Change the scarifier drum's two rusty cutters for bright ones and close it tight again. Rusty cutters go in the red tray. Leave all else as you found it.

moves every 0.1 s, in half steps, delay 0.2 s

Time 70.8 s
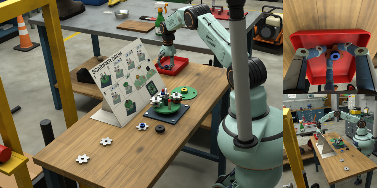C529 R519734728497600505453494588034t500482646i525515646m475513646e552635653

hold
Ri477486489m524487488
R500506500t500512494i482489492m519490492
Rt500504498i494496498m507496498
Rt500499500i501501500m499500500
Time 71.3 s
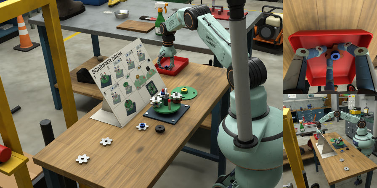C529 R519734728497600505453494588034t500483645i526515646m475514646e552635653

Rt500497500i502502500m497501500
Rt500495500i504503500m496502500
Rt500483501i507504500m492504500
Rt500480502i508505500m491505500
Rt500479502i507504500m491505500
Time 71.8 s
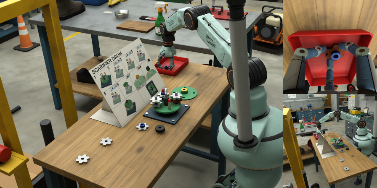C529 R519734728497600505453494588039t500481645i528516646m473515646e552635653

Rt500483502i499500500m498502500
R502496498t500487502i495497500m504498500
R500486500498502500500t500490502
R496474511496502499500t500498501
R492466517493504497500t500507500m502499500
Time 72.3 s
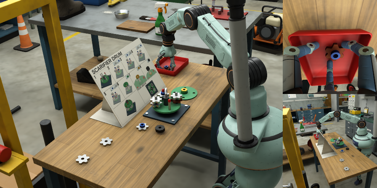C529 R519733728497600505453494588063t500457647i532519647m467519646e552634653

R490472518493504497500t500510500
R492480513496504499500
R497490507498502498500
hold
hold
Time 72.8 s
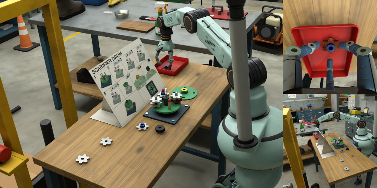C529 R517726732499600500456499590054t500465647i530517646m470517646e551640655

hold
hold
R498508500t500506499i496498500m508495500
R498516500500498500500
R498520502t500506500i496498500m504498500
R498518502t500504500i496498500m504498500
